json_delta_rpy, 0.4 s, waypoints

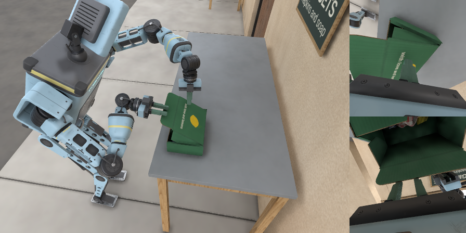R 508 -36 200, 99 0 -11, 0 100 0, 30. L 611 81 166, 4 -25 -97, 99 17 0, 0. Base. Camera 692 -819 973, -12 69 -71, 99 17 0

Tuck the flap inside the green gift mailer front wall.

{"right": {"position": {"x": 0.0, "y": 0.0, "z": -12.0}, "rotation": {"roll": 0.0, "pitch": 0.1, "yaw": 0.1}}, "left": {"position": {"x": -0.4, "y": -0.1, "z": 0.5}}, "base": {"forward": -0.3, "left": 0.0, "turn_left": 0.0}}
